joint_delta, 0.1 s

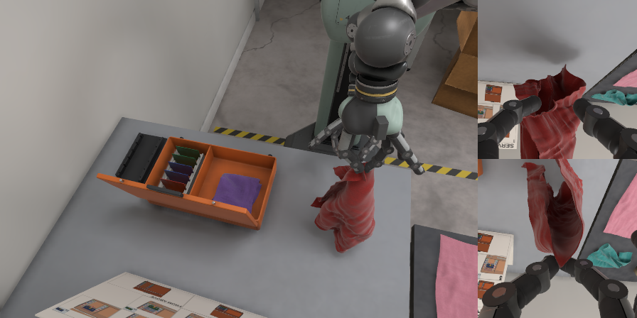R joints 132 -1 -120 60 -71 42 47, 659 9 376, 25 12 -96, -29 96 4, 0, tips 0 -6 146, 23 77 145, 0 8 148, -23 89 140. L joints 128 -8 -119 127 -75 -20 137, 491 9 174, 71 7 -70, -8 100 2, 31, tips 0 25 145, 23 -103 129, 0 -24 147, -23 -102 129. Torso joints 670. Base. Camera 1020 -73 896, -51 -23 -83, -29 95 -9

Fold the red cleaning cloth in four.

R500492495489502503544500t500513494i500500500m500480490r500500500 L522438498466488544570501t500499500i500500500m500501500r500500501 B500500500
